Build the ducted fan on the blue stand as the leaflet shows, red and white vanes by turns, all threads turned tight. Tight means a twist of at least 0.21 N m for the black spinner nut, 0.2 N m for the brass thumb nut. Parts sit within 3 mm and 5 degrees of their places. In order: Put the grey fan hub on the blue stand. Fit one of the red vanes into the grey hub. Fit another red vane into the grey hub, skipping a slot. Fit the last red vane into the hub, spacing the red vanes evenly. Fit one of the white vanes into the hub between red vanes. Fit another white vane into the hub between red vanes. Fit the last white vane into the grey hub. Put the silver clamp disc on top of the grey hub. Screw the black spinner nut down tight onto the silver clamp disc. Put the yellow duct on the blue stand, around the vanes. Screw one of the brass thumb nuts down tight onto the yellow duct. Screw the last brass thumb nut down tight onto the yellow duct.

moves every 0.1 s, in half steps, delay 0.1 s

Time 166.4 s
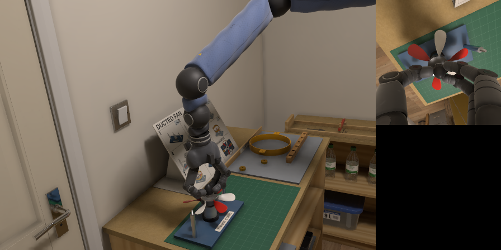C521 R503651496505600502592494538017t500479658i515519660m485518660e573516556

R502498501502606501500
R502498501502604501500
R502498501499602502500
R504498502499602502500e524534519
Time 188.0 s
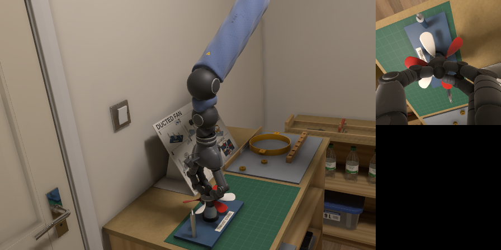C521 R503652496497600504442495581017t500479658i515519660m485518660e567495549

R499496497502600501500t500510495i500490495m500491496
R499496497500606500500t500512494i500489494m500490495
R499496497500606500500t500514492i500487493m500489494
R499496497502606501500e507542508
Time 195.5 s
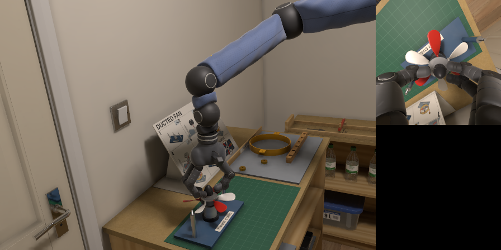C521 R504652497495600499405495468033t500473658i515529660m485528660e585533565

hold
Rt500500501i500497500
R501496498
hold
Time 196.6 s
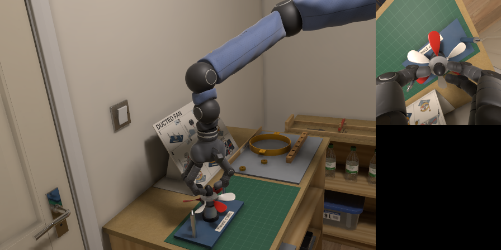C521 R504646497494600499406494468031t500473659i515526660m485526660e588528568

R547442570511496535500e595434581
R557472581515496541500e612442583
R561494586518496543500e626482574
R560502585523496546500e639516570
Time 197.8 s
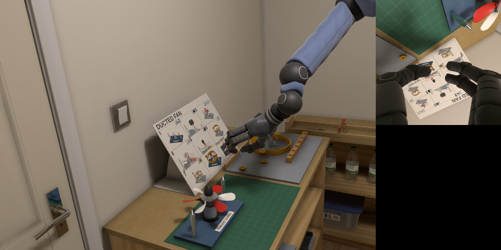C521 R536638550438570536424458451031t500473659i515526660m485526660e660527600

R565504613517504489500e587476511
R565504613515504485500e580476507
R560502606507504479500e564474506
R554502596495502470500e543468504
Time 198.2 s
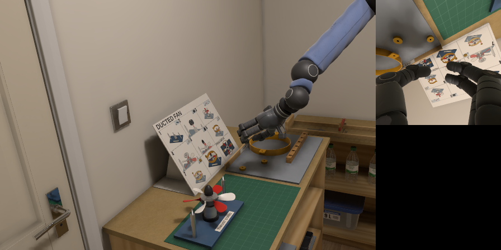C521 R550640574446571545419472448031t500473659i515526660m485526660e677521601

R549500588486502466500e525464504
R551500596476502458500e525484499
R554498605467502451500e521506499
R563500614460500448500e498506499
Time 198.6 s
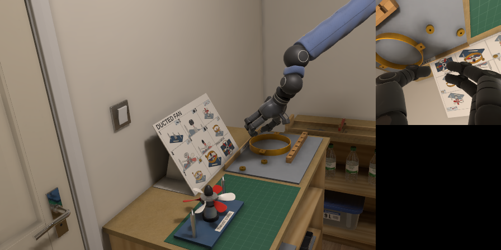C521 R560641592462584538415484450031t500473659i515526660m485526660e682517601

R564504616454498449500e472500501
R557520608458498460500e450506501
R547544587467500472500
R532554555481500481500
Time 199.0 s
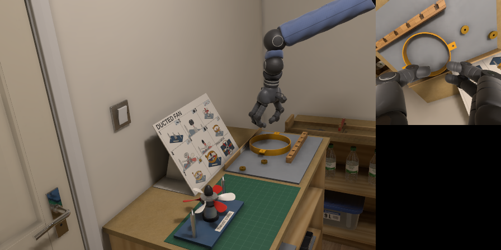C521 R574644616492599509413498450031t500473659i515526660m485526660e681518601

R516548522
R504528502
R502508496
hold
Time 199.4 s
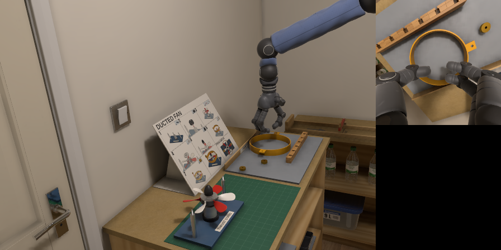C521 R578655623500600500413500450031t500473659i515526660m485526660e674522601

hold
R499498497
hold
hold
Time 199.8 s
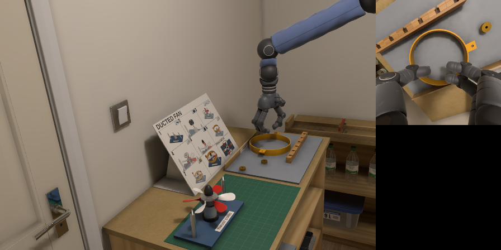C521 R578655623500600500413501450031t500473659i515526660m485526660e674522601

R499496497
hold
R500496496
hold
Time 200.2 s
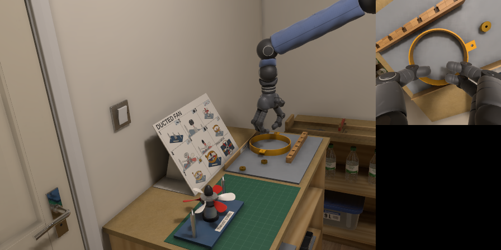C521 R578655623500600501413501450031t500473659i515526660m485526660e673522601

hold
Ri500501501m500501501
Rt500486508i500513508m500513508
Rt500455513i500545514m500545514
Rt500426504i500566509m500566509
Rt500426489i500569495m500568495
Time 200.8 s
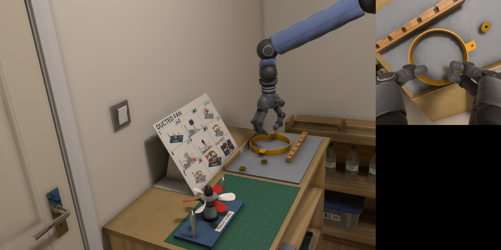C521 R578655623500600501413501450088t500444671i515554674m485554674e673522601

Ri500547487m500547487
Ri500525488m500525489
Rt500494495i500513492m500513492
Rt500498498
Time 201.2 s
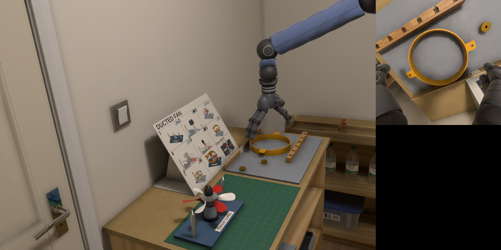C521 R578655623500600501413501450152t500383658i515612664m485612664e673522601

R501500498t500502502i500499500m500500499
R504516497t500505505i500495503m500497502
R504536497t500502502i500498501m500499500
R504556497t500502502i500498502m500498502
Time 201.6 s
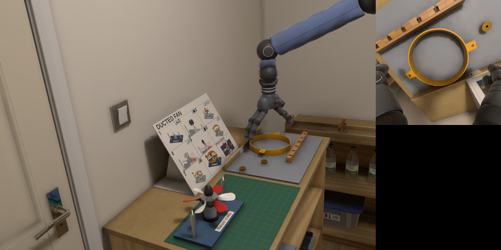C521 R578657623500600500413501450152t500384659i515615662m485615662e673523601

R502562496t500499499i500501499m500501499e473526495
R502548496
R501524498i500501499m500501499
R502506496
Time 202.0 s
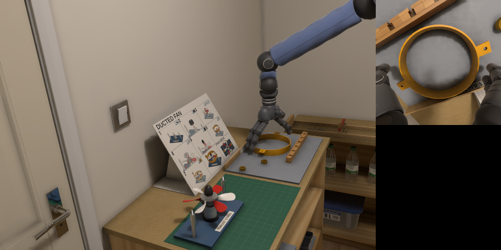C521 R578670623501600500413501450152t500384659i515615662m485614662e669527600

hold
hold
hold
hold
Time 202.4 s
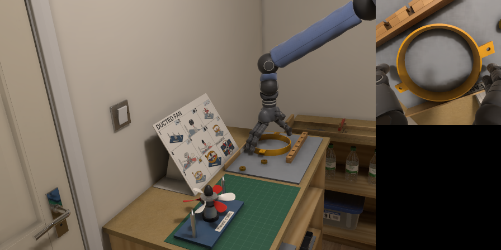C521 R578670623500600501413501450152t500384659i515615662m485614662e669528600

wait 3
Rt500504504i500494504m500494504
Rt500511509i500487509m500488509
Rt500511509
Rt500512509i500489508m500488509
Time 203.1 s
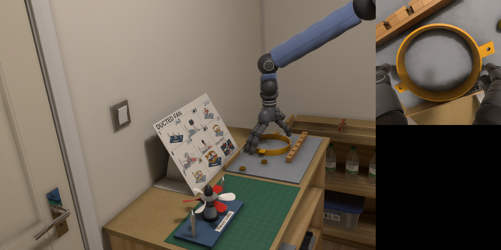C521 R578670623500600501413501450152t500391665i515607668m485607668e669528600

Rt500511508i500488508m500488508
Rt500510506i500495503m500492504
Rt500502501i500498501m500495502
Rt500506502i500495501m500492503
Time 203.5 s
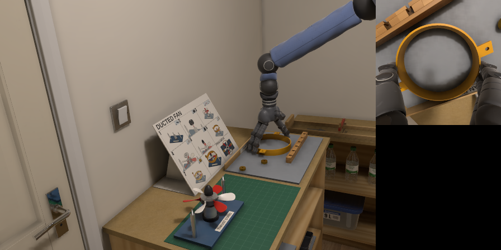C521 R578670623500600501413501450152t500397671i515600673m485601673e669527600

Rt500511505i500491504m500488505
Rt500513506i500491504m500488505
hold
hold
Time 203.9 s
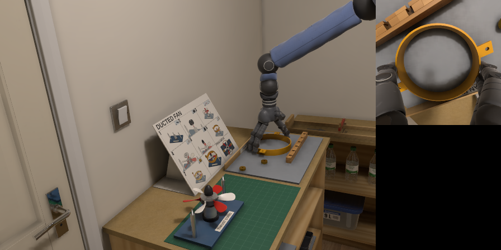C521 R578670623500600501413500450152t500398670i515599673m485599673e669528600

R502492496
R502486496
R501478498
R501470498
R501464498
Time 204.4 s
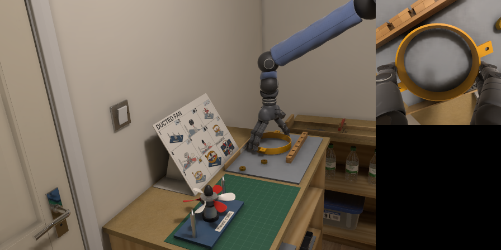C521 R578667623500600501413500450152t500398670i515599673m485599673e671526600

R502462496
R502474496
hold
R499496497
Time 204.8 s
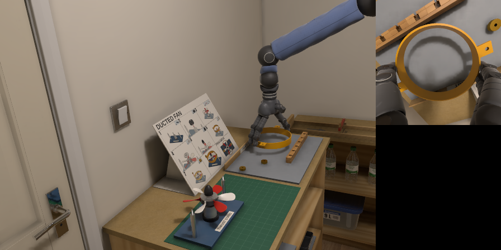C521 R578662623500600501413500451152t500398670i515599673m485599673e672524601

hold
R499494497
R502478496
R501456494
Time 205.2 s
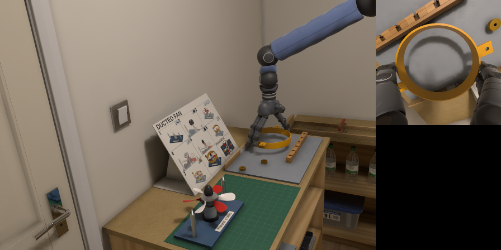C521 R578661623500600501413501450152t500398670i515599673m485599673e672524601

R490426479
R478406459e501472503
R459418427e481474502
R443446398498500499500e455490499
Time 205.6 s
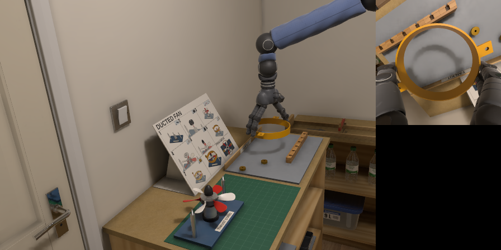C521 R574645615500600501413500451152t500398670i515599673m485599673e674518601

R431470381i500493503e437504496
R429482380e427510494
R430488378e421512491
R433488377e422508489
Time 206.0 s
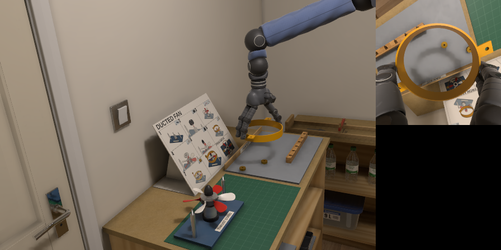C521 R559641591500600501413501451152t500398670i515599673m485599673e660519600

R433486377
R432484379e408498482
R432486379e399486477
R430486378e393480472
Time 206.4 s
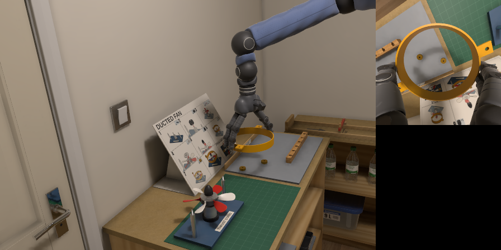C521 R544639565500600500413500451152t500398670i515599673m485599673e640518597

R432488379e391474466
R432486379e394484461
R432484379498500499500e399494456
R434486380e390478447
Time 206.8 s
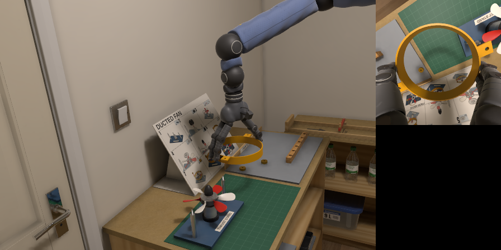C521 R529636540501600500413501451152t500398670i515599673m485599673e617514589

R432488379e391474441
R432486379e397492438
R432488379e403504434
R433492382
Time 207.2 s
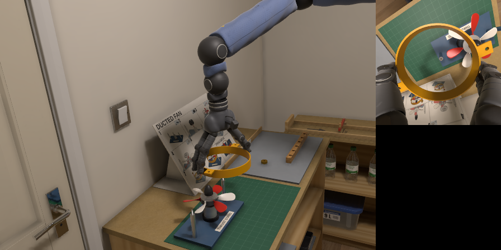C521 R516635518501600500413501451152t500398670i515599673m485599673e599510579

R437508391t500513507i500494503
R450532406
R471540442e455534456
R490538477e484522483
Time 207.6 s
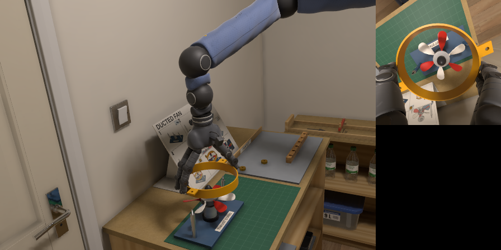C521 R503640496502600500413501451152t500398671i515600673m485600673e578516562

R501522498e497518496
Re502510501
hold
hold
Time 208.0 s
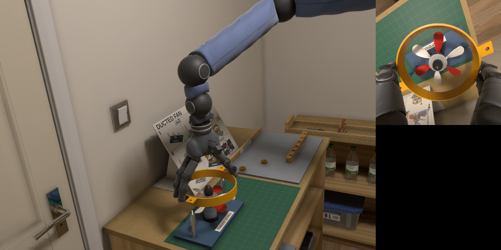C521 R503643496501600499413501451152t500398671i515600673m485600673e578517561

hold
hold
hold
hold
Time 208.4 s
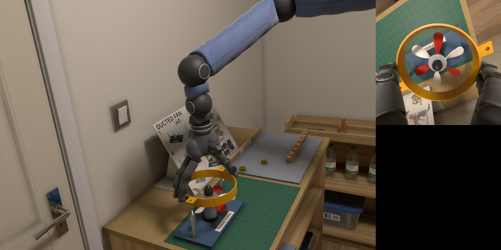C521 R502643496501600499413501451152t500398671i515600673m485600673e578518561

hold
hold
hold
R501510498
R503522499
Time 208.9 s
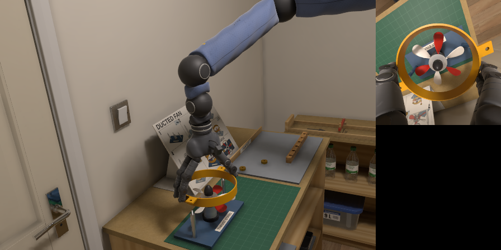C521 R503643496501600499413501451152t500398671i515600673m485600673e578518561

R503528499501502498500
R503526499
R501518498
R501508498
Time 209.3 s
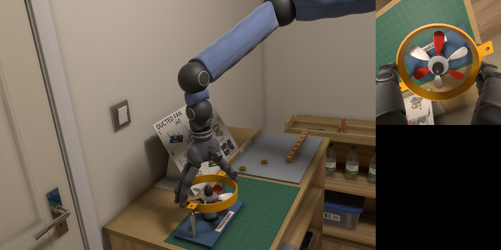C521 R503650496502600500413502451152t500398671i515600673m485600673e578522560

R502502496
R502502496
R501504498
R501502498
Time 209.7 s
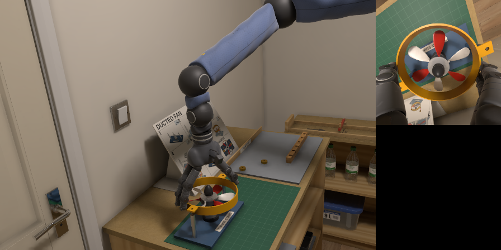C521 R503651496502600500413501451152t500398671i515600673m485600673e578523560

R501500498
hold
hold
R501504498
R501512498
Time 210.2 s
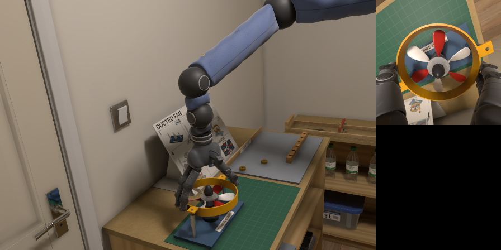C521 R503652496502600500413501451152t500398671i515600673m485600673e578523560

R501514498
R501508498t500509504i500495502m500491504
R502504496500500500500t500503502i500498501m500497502
Rt500499500i500501500m500501500
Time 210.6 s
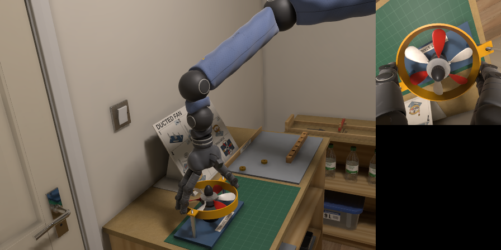C521 R503654496502600500413501451152t500398671i515600672m485600673e578525560

R501500498t500498499i500502499m500502499
Rt500498498i500503498m500503498
Rt500497497i500504497m500503497
R502498496t500491492i500510492m500509493
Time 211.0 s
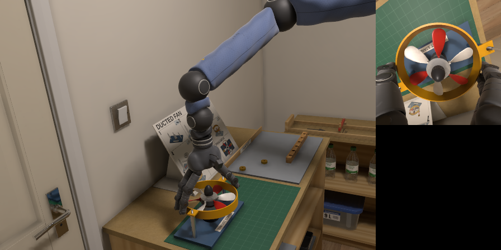C521 R503655497502600499413501451152t500394668i515603670m485604670e578525560

Rt500493494i500507494m500507494
hold
hold
hold
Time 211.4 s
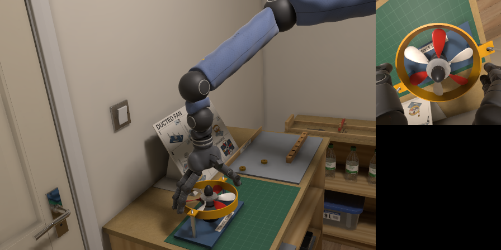C521 R503655496502600499413501451152t500387663i515610665m485611665e578525560

hold
R502484496t500501500
R502466496e497480501
R499440497e501460507
R499424497
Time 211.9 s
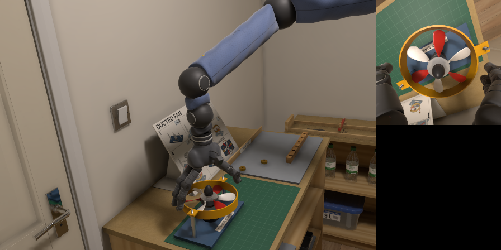C521 R503650496502600499413501451152t500388663i515610665m485611665e578523560

R502432496
R502452496
R501478498
hold
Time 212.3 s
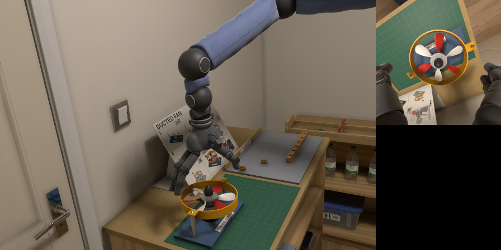C521 R503638496501600499413501451152t500388663i515610664m485611665e579515562

hold
hold
hold
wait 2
R502498496
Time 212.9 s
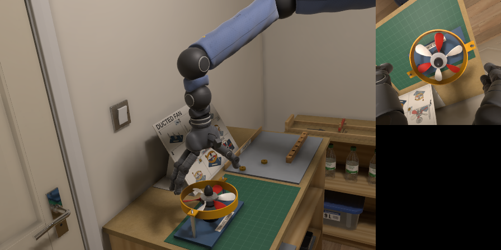C521 R503638496502600499413501451152t500388663i515610664m485611665e579515562

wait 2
R502496496
hold
Rt500501501i500499501m500499501
Rt500505505i500494505m500494505
Rt500513510i500487509m500487509
Rt500517511i500483511m500483511
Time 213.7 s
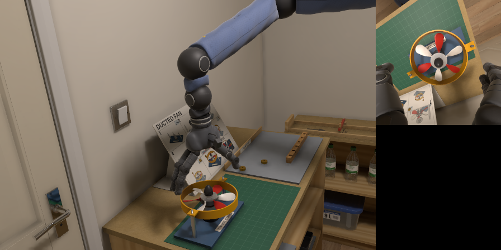C521 R503638496502600499413501451152t500391666i515607667m485608667e579515562

Rt500515509i500486509m500485509
Rt500508505
hold
Ri500498501
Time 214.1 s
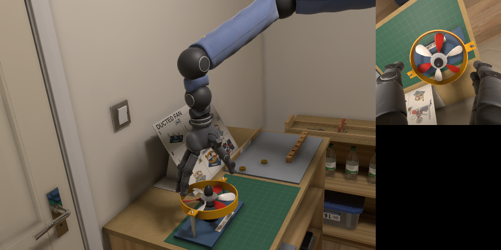C521 R503638496502600499413501451152t500407676i515592677m485591677e579515562

hold
R507498504t500509500i500491500m500491500
R516500517t500512500i500487500m500487500
R529506540500492500500t500511500i500488500m500488500
R547510565500480500500t500508500i500489500m500489500e554498548
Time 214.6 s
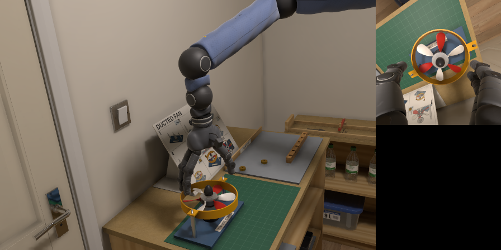C521 R505638499502600499413501451139t500418677i515580678m485579678e582515566

R560512583500460500500t500507500i500488500m500488500e568488556
R564512590499438502500t500506500i500488500m500488500e573482558
R563512591499424502500t500506499i500499500m500489500
R573524594501418498500t500507499i500493502m500488500
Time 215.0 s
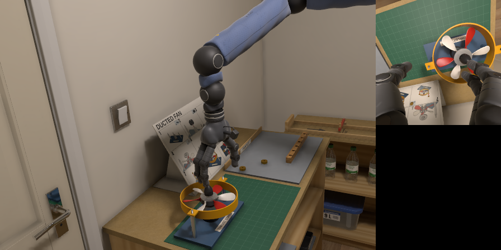C521 R516640516500600499435499424125t500427677i515583675m485566678e598511578

R566518595501416498500t500508500i500499502m500488500
R563512591498416499500t500508500m500488500e569474540
R562512589498418499500t500507500m500488497
R560510588500420500500t500506500m500488492
